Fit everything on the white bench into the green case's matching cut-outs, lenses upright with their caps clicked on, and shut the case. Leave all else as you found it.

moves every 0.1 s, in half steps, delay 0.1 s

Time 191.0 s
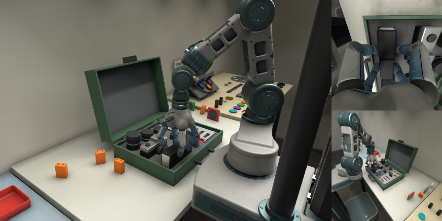C522 R516616452500600500486500599059t500462656i539500657m500539657r461500657e566499450

R499508502m501476491
R500508500m501476491
R501508498m501476491
R500508500m502476491
R500508500m502476491
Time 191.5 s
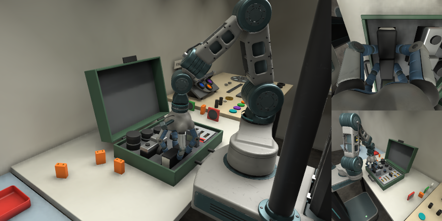C522 R516618452500600500485500599059t500462656i539500657m500539657r461500657e564499450

R500510500m502476491
R500510500m502476491
R500508500m502476491
R500508500m502476491
R500508500t500514496m502476491
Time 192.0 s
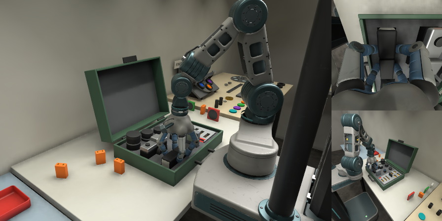C522 R516622452500600500485500599059t500462656i539500657m500539657r461500657e561500451

R500506500m502476491r523501492
R500498500m502476491r523501492
Rm502476491r523501492
Rm502476491r523501492
Rm502476491r523501492
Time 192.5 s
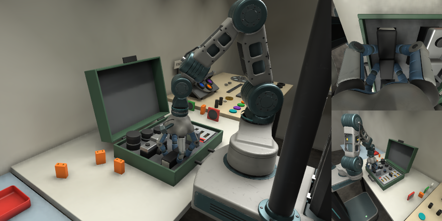C522 R516622452500600500485500599059t500461657i539500657m500539657r461500657e561500451

Rm502476491
Rm502476491
R500500500t500507498i487500496m501488496r512500496
R500498500t500500499i499500500m500499500r499500500
Rt500498500i502500500m500502500r498500500
R500496500t500496500i504500500m500504500r496500500
R500490500
R500476500
R494462500
R482450497t500499500i501500500r499500500
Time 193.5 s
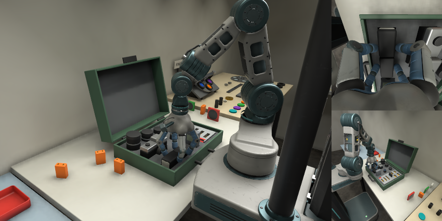C522 R516619452500600500485500599068t500457657i544500657m500544657r457500657e563499451

R457446493500498500500
R431448488500496500500i501500500m500501500
R410456486501494498500r499500500
R399464483501492498500t500499501r499500501
R392470483500492500500
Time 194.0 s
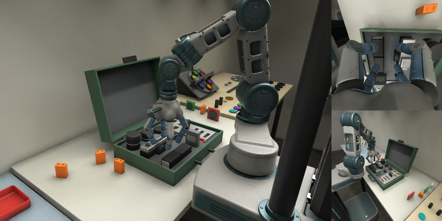C522 R502606450500600500482500598069t500456657i545500657m500544657r456500657e561499451

R389478481500494500500
R390500482500494500500
R397528482501492503500
R413550485501494503500
R436564488501496503500
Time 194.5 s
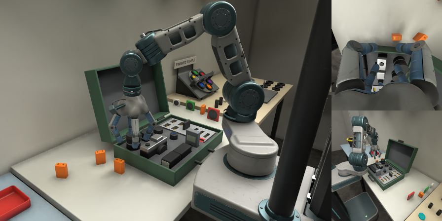C522 R474604445501600500476500597071t500455658i545500657m500545657r455500658e537504450

R459564494
R481554499
R496534500
R502514501
R502504501
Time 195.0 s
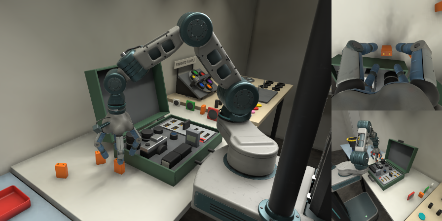C522 R463618443500600500474500597071t500455658i545500657m500545657r455500658e522511448

hold
hold
R500510500t500512500i488500500m500489501r512500500
R501520498
R501526498t500512499i488500500m500489500r513500499
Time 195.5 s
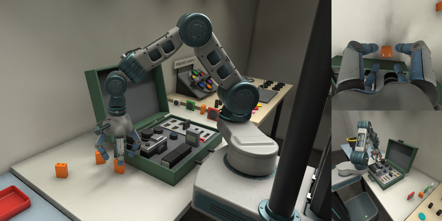C522 R464620443500600500474500597056t500463658i537500657m500538658r463500658e521512448

R500524500498498499500t500506500i495500500r506500500
R500518500t500502499r503500499
R500512500500500500500t500506498i491500497m500490497r510500497
R500506500t500503499i496500499m500496499r504500499
Rt500508498i488500496m500489496r512500496
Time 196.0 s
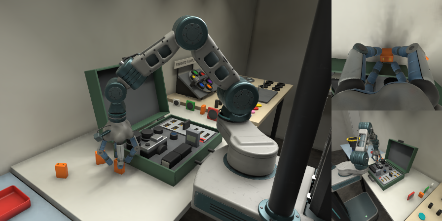C522 R464625443500600500473500596039t500471656i529500656m500529656r472500656e519514448

Rt500497502i503500502m500503502r496500502
Ri504500502
Ri506500502r493500502
Rt500504500i497500501m500497501r503500501
Rt500506500m500495500
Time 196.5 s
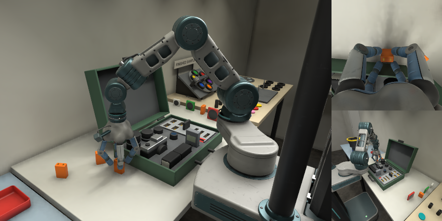C522 R464625443500600500473500596042t500470658i530500657m500530658r470500657e519514448

Rm500494500
Rt500506500i494500500m500494500r506500500
Rt500502499i498500499m500498499r502500499
Rt500505498i492500497m500493497r508500497
Rt500508496i487500494m500487494r513500494
Rt500511495i484500492m500484492r517500492
R500498500i485500493
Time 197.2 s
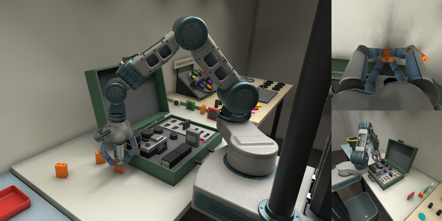C522 R464625443500600500473500596029t500476657i524500657m500524657r476500657e519514448

R500486500m500485493
R501470503r515500493
R507454509500496500500
R512440518500490500500
R517428531500482500500
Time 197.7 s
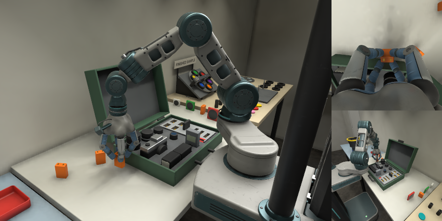C522 R464617444500600500471500596029t500476657i524500657m500524657r476500657e522511449

R526420541500476500500e559478519
R532416553501472498500
R537420561501468498500
R537436566501464498500
R540454569501462498500
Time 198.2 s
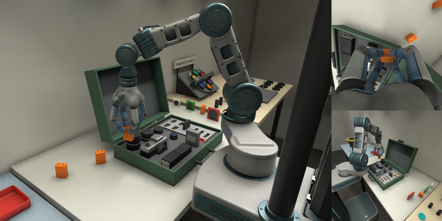C522 R472596458500600500448500586029t500476657i524500657m500524657r476500657e538504454

R542470570500460500500
R544482571498460499500
R542490570501462498500
R539494571501462498500
R542500570501462498500
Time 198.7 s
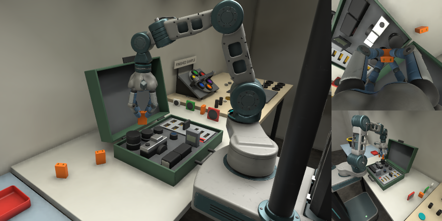C522 R483590477500600500421500561029t500476657i524500657m500524657r476500657e549502458

R542504570500462500500
R542506570500460500500
R542508570500460500500
R542512570502462501500
R540516569502462501500
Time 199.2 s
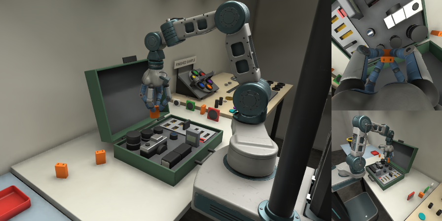C522 R496592497500600499403500526029t500476657i524500657m500524657r476500657e555502464

R540524569501462498500
R540532569501462498500e506516531
R538540564500464500500e508520534
R535544556502468501500e502522531
R524548541502478501500
